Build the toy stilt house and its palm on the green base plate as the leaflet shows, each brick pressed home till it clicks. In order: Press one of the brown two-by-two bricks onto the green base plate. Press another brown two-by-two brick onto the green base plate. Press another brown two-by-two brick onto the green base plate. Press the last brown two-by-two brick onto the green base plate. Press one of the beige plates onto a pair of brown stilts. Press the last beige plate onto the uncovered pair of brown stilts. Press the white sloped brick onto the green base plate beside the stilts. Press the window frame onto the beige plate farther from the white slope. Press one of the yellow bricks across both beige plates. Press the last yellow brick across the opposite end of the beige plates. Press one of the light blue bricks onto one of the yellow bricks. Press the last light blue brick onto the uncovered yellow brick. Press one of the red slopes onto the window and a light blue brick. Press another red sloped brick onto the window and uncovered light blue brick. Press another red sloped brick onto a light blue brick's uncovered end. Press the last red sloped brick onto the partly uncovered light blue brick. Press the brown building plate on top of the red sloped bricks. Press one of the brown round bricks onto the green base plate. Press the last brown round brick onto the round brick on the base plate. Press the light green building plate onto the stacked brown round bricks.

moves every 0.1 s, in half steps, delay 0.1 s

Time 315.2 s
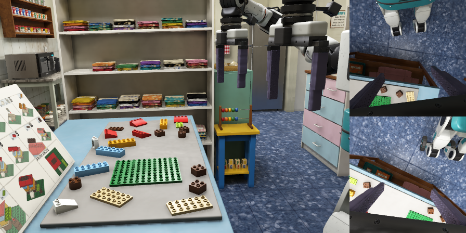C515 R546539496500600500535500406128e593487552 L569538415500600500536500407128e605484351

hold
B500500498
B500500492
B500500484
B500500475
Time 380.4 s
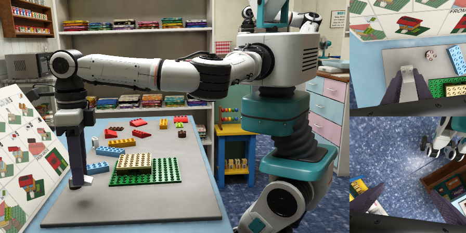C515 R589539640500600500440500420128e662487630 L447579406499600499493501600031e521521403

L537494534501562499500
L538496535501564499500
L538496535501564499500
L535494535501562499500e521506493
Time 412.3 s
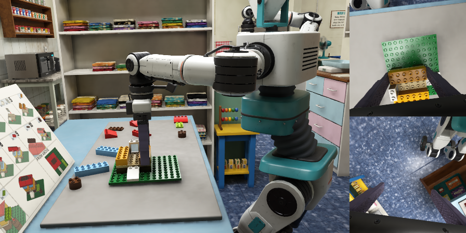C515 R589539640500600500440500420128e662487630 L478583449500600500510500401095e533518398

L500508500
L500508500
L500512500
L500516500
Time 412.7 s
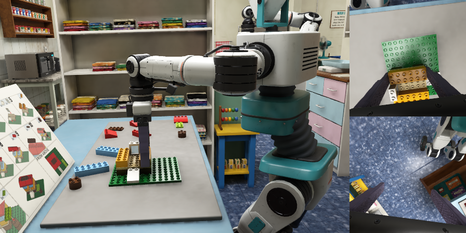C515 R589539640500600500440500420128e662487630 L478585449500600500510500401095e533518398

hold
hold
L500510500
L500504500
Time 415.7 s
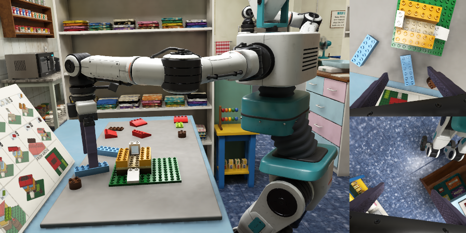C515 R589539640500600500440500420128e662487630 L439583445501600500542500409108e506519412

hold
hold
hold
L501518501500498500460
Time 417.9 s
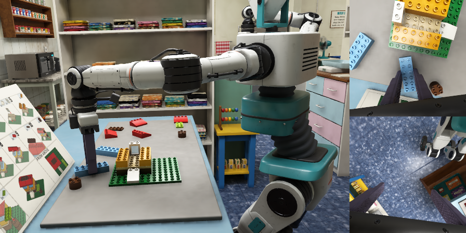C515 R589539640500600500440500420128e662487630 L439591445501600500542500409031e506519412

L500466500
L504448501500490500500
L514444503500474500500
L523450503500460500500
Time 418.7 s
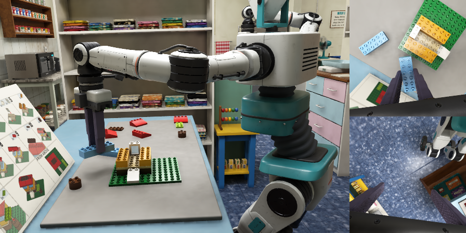C515 R589539640500600500440500420128e662487630 L445575446499600500574500433031e510518409

L540480503501440499500e518506487
L541482504500440497500
L542484506500440497500
L541490504500442500500
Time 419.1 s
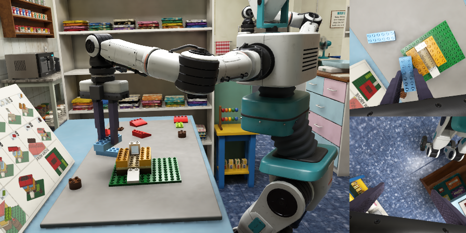C515 R589539640500600500440500420128e662487630 L454570447500600500596500472031e515518406

L537502503500450500500
L525508503501466499500
L510506501501484499500
hold
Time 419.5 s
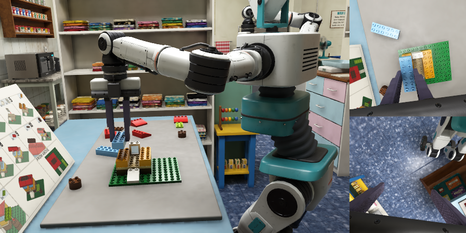C515 R589539640500600500440500420128e662487630 L461570448500600500600500508031e520517403

L500500500
hold
hold
L500520500
L501538501
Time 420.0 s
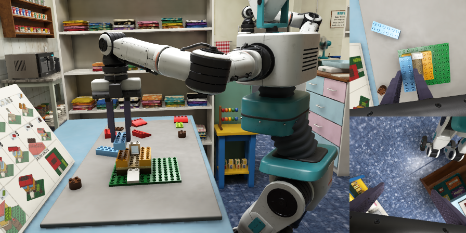C515 R589539640500600500440500420128e662487630 L462570448500600500599500510031e520517403

L501536499
L501524496
L504512499
L506504506
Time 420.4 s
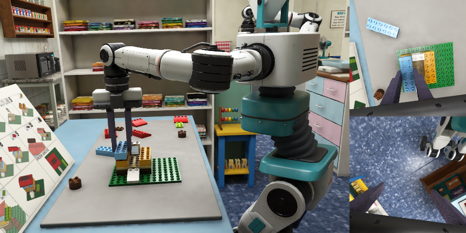C515 R589539640500600500440500420128e662487630 L462577447500600500599500510031e522517402

L501504507
L500502506
L500504503
L500510500
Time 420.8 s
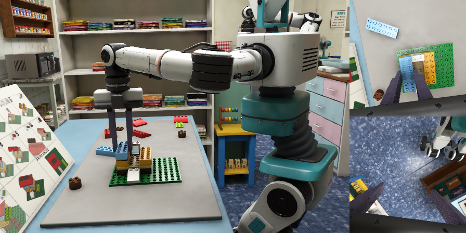C515 R589539640500600500440500420128e662487630 L462577448500600500599500510031e521517402

L500524500
L500536500
L500538500
hold
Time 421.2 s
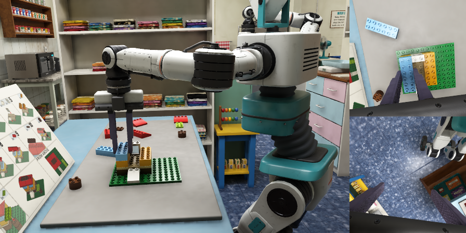C515 R589539640500600500440500420128e662487630 L462579448499600500599501510031e522516402

L499516499e501506499
L499506499e501506499
L500504500e496506501
hold
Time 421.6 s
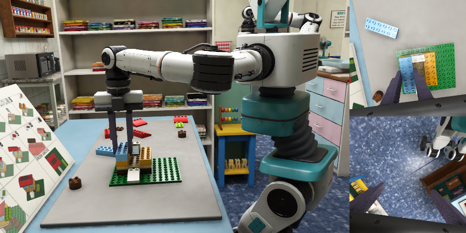C515 R589539640500600500440500420128e662487630 L462579448500600500599500510031e522517402

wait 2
L499504499499500499540
L499504499499500499540
L499504499500500500540
L499504499500500500540
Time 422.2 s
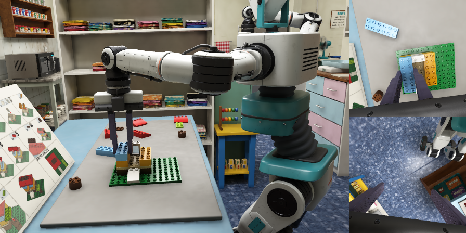C515 R589539640500600500440500420128e662487630 L462579448500600500599500510031e522518402

L500502500499500499540
L500498500499500499540
L500498500500500500540
L500500500500500500540
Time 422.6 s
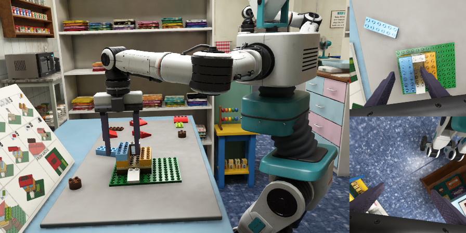C515 R589539640500600500440500420128e662487630 L462579448500600500599500510072e521518402

hold
hold
L500490500
L499470501
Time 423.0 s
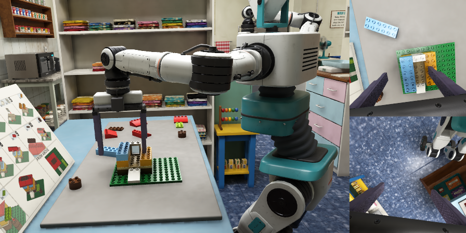C515 R589539640500600500440500420128e662487630 L462579448500600500599500510112e521518402

L491452517500504500500
L479448541500514500500
L465460564500522500500
L457480579500528500500
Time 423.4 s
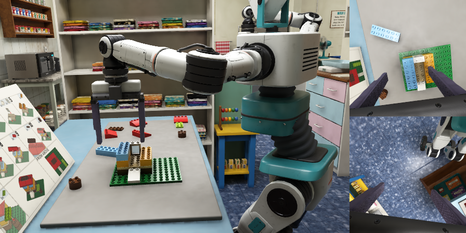C515 R589539640500600500440500420128e662487630 L460570452500600500600500506112e516518405

L455500585500530500500
L453516586500532500500
L457532579501532501500
L465552566501530501500
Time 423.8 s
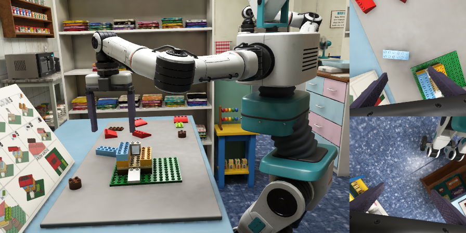C515 R589539640500600500440500420128e662487630 L451569470501600500599499483112e500519417

L474560545500524503500
L486558523500516503500
L494540508
L500518503500502500500
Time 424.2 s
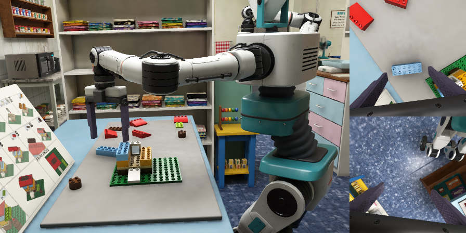C515 R589539640500600500440500420128e662487630 L445581480500600500594500466112e493521424

hold
L500500500
hold
L499510499
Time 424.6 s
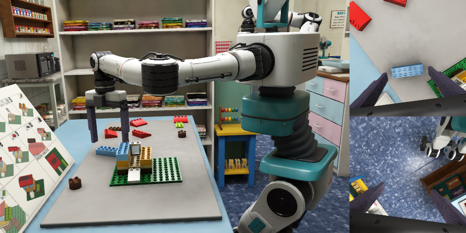C515 R589539640500600500440500420128e662487630 L445583481500600500594500465112e493522424

L499528499
L499538499
L499532499
L500520500
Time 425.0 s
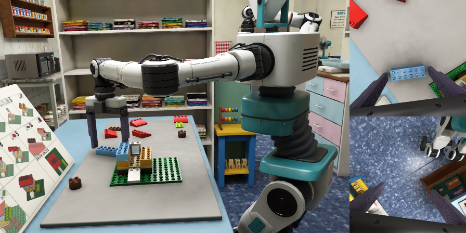C515 R589539640500600500440500420128e662487630 L444589481500600500594500465112e493522424

hold
hold
hold
L500500500501500501460
L500500500500500500460
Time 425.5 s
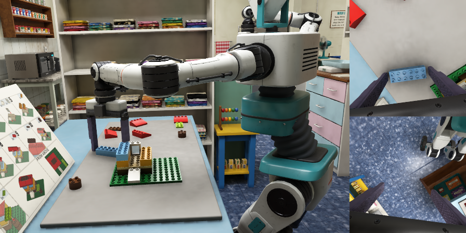C515 R589539640500600500440500420128e662487630 L444591481500600500594500465112e493523424

L500500500500500500460
L500500500500500500460
L500500500500500500490
L500500500500500500490
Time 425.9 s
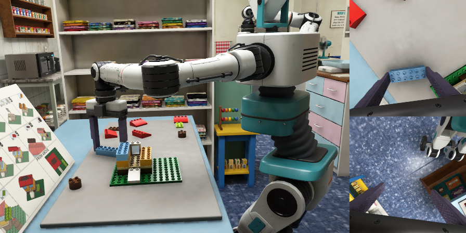C515 R589539640500600500440500420128e662487630 L444591481500600500594500465095e494523424

L500486500500500500490
L500462500
L503436497500502500500
L508414492500506500500
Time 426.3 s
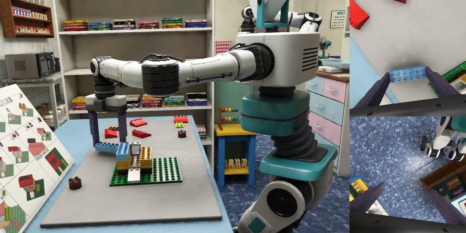C515 R589539640500600500440500420128e662487630 L444585480500600500594500465095e494522424

L524412479500522500500
L542428460499544499500
L559450446499558499500
L568466438500564497500
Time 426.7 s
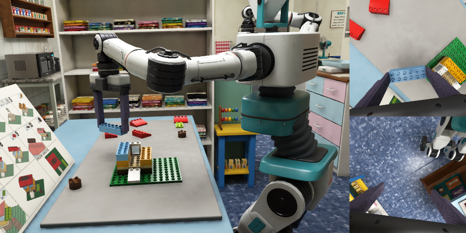C515 R589539640500600500440500420128e662487630 L451568474499600500583501444095e497519420

L572478436500564497500
L574486435500564497500e574500446
L574496435499564499500e581506448
L574506435499564499500e588506452
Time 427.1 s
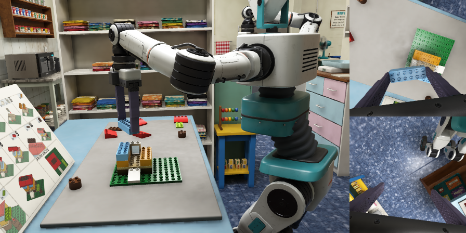C515 R589539640500600500440500420128e662487630 L465564462499600500552501415095e512518407

L562520446500556497500e582506461
L544534462500540497500
L523532480499524499500
L508516492
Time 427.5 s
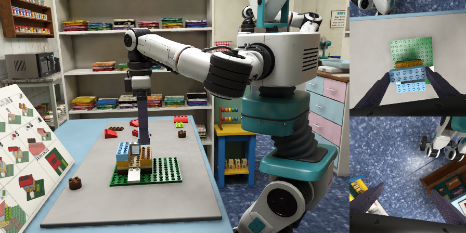C515 R589539640500600500440500420128e662487630 L478568451500600500514500401095e530519399

L501504499
hold
hold
L500520500
L501538499
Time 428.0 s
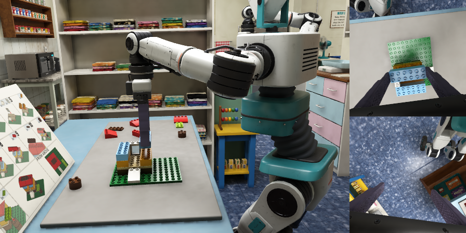C515 R589539640500600500440500420128e662487630 L479570450500600500510500401095e531519398

L501536501
L499524504
L496512501
L494504494
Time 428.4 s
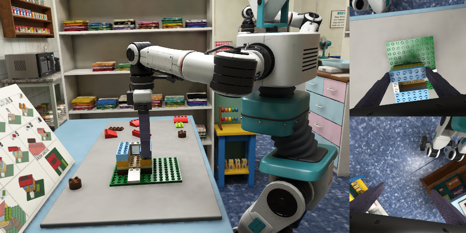C515 R589539640500600500440500420128e662487630 L479577450500600500510500401095e532518398

L497504492
L501504493
L500506497
L499512501
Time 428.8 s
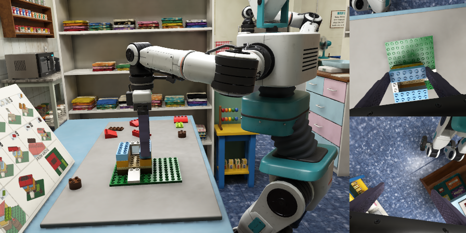C515 R589539640500600500440500420128e662487630 L479577449500600500510500401095e533518398

L499524501
L499538501
L500538500
L500526500
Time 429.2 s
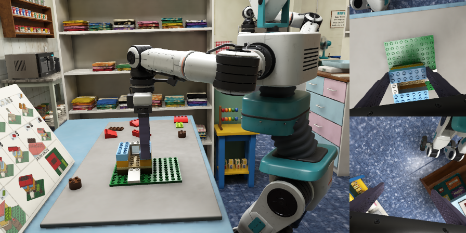C515 R589539640500600500440500420128e662487630 L479579449499600500510500401095e533518398

L501510501
L501498501e497508500
L501496501
hold
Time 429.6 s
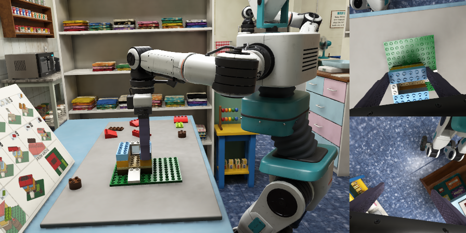C515 R589539640500600500440500420128e662487630 L479580449500600500510500401095e533519398

hold
hold
L499498499500500500513
hold
hold
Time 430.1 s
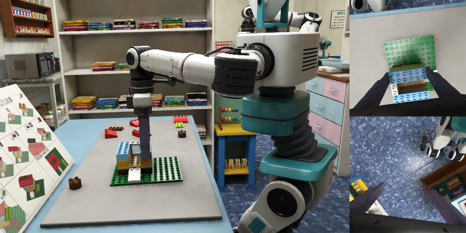C515 R589539640500600500440500420128e662487630 L479579449500600500510500401095e533519398

hold
hold
hold
L500498500
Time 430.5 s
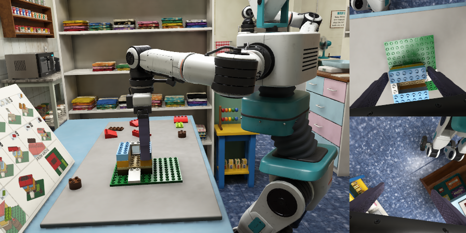C515 R589539640500600500440500420128e662487630 L479579449500600500510500401108e533519398

L500478500
L500452503
L494428508
L489420520500498500500
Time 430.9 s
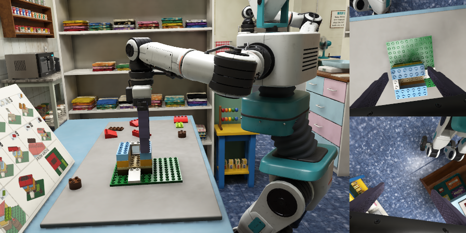C515 R589539640500600500440500420128e662487630 L479572450500600500510500401108e532519398

L473440549500496500500
L459468575500496500500
L450494589499496499500
L450510592500494500500
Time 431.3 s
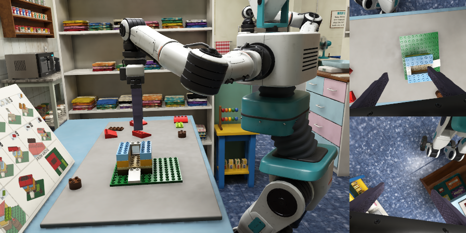C515 R589539640500600500440500420128e662487630 L472561462500600500513500401108e518518404

L452518590501494501500
L452522588501494501500
L450524589500494500500
L450526589500494500500
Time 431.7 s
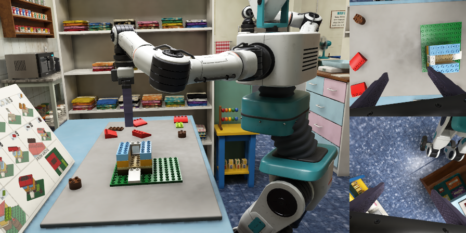C515 R589539640500600500440500420128e662487630 L461565481500600500517500402108e499518417

L450526589501494501500
L452524588501494501500
L450524589501494501500
L450526589501496504500e462502581
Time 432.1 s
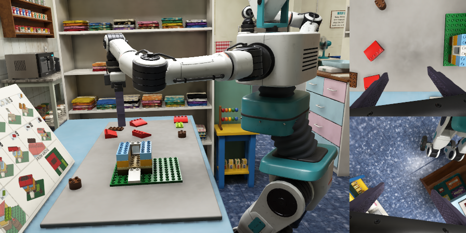C515 R589539640500600500440500420128e662487630 L451570501501600499522499402108e486521435

L450528589501496504500
L450526586501494501500
L452530585501494501500
L453532581501494504500
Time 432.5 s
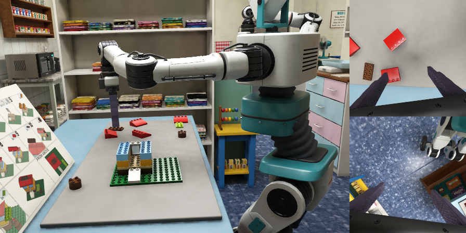C515 R589539640500600500440500420128e662487630 L440576520502600500526499403108e478522455

L462532564
L473530544500498503500
L486520520
hold
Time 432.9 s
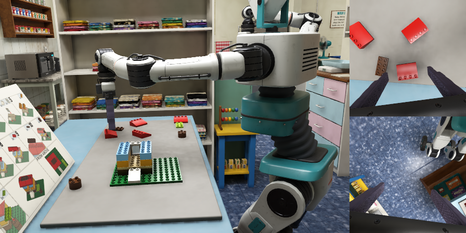C515 R589539640500600500440500420128e662487630 L434583533501600499529499404108e476524471

hold
hold
L500500500500500500472
hold
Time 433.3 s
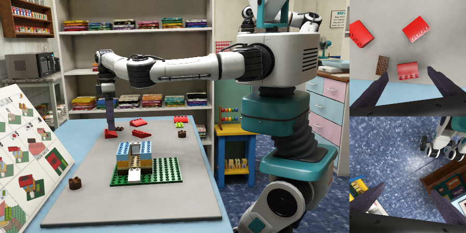C515 R589539640500600500440500420128e662487630 L433583533500600500529500404108e476524472

hold
hold
L499504501
L500520500
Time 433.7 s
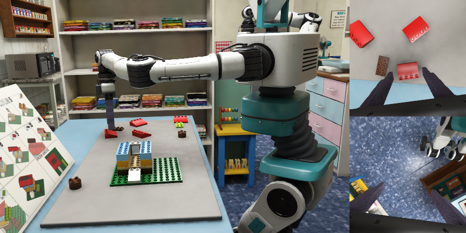C515 R589539640500600500440500420128e662487630 L433583533500600500529500404080e476524472

L501538499
L499538499
L500528500
L500514500
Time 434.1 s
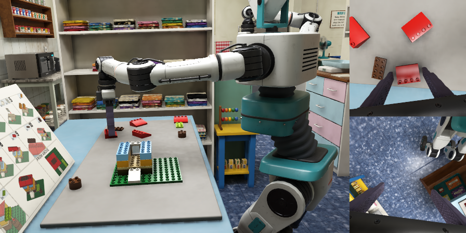C515 R589539640500600500440500420128e662487630 L433590532500600499529499404080e477527472

L500504500
hold
hold
L500500500501500501460
L500500500501500501460
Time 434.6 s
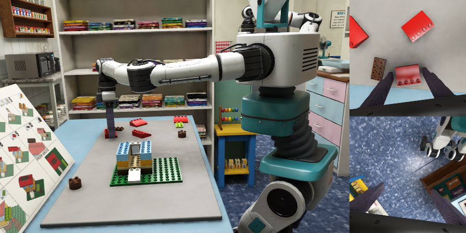C515 R589539640500600500440500420128e662487630 L433591533500600500529500404080e477527472

L500500500501500499460
hold
L500502500500500500460
L500500500500500500490
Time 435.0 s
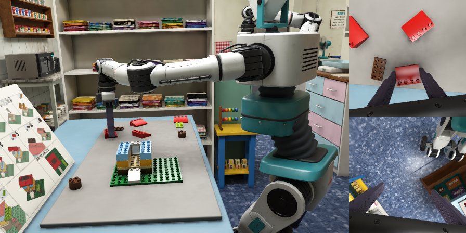C515 R589539640500600500440500420128e662487630 L433591533500600501529500404063e477528471

L501488499500500500490
L501464496500500500490
L509446477500490500500
L520442446500472500500
